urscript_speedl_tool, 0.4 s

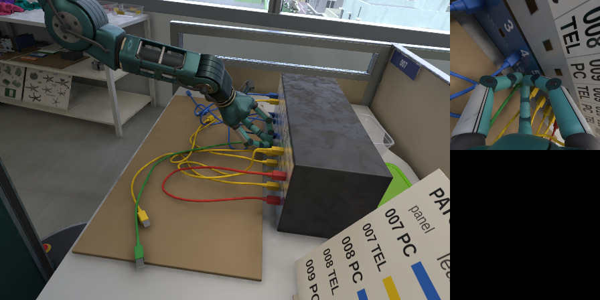R 138 382 616, 76 64 -10, 21 -39 -90, 5, tips 0 -14 151, 3 2 148, -14 8 151. Base. Camera 442, 4 57 82, 100 -7 0

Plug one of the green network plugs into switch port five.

speedl(in_tool([0.004, 0.001, 0.007, 0.00, 0.00, 0.00]), a=5)
rq_move(255)
set_thumb([0.000, 0.002, 0.000])
set_index([0.000, 0.000, 0.000])
set_middle([0.000, 0.000, 0.000])
set_base([0.000, 0.000, 0.000])
